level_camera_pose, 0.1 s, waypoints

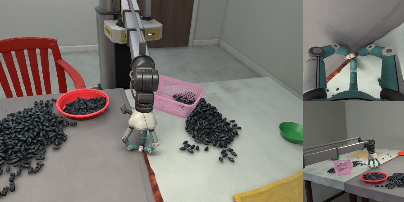R -7 612 663, -3 99 -16, 94 8 33, 27, tips 0 -23 133, 17 10 131, -19 11 132. Camera 613, 2 53 85, 100 -5 0
R498653416497599484594508533027t500500500i500500500m500500500

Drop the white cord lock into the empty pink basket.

R498653416497599483594509533038i514508510
